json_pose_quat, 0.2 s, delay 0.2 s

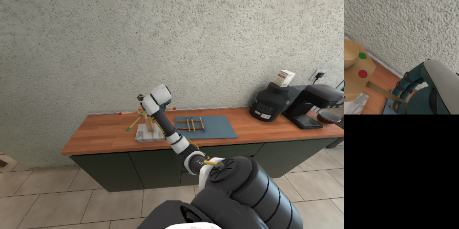R 500 -421 224, 7 -14 -99, 74 -66 14, 4, tips 13 36 124, 23 54 125, 6 56 125, -10 43 56, -22 42 51. Base. Head -44 40. Camera 51 -66 659, 55 -53 -65, -69 -72 0
{"arm": {"position": [0.500, -0.421, 0.224], "rotation": [0.077, 0.911, 0.405, 0.002], "gripper": 0.004, "thumb": [0.013, 0.036, 0.124], "index": [0.023, 0.054, 0.125], "middle": [0.006, 0.056, 0.125], "ring": [-0.010, 0.043, 0.056], "little": [-0.022, 0.042, 0.051]}, "base": [0.000, 0.000, 0.000], "head": [-0.768, 0.700]}

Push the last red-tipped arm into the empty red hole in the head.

{"arm": {"position": [0.504, -0.412, 0.225], "rotation": [0.082, 0.918, 0.387, -0.007], "gripper": 0.000, "thumb": [0.019, 0.053, 0.118], "index": [0.022, 0.046, 0.122], "middle": [0.005, 0.048, 0.121], "ring": [-0.011, 0.043, 0.056], "little": [-0.021, 0.041, 0.051]}}
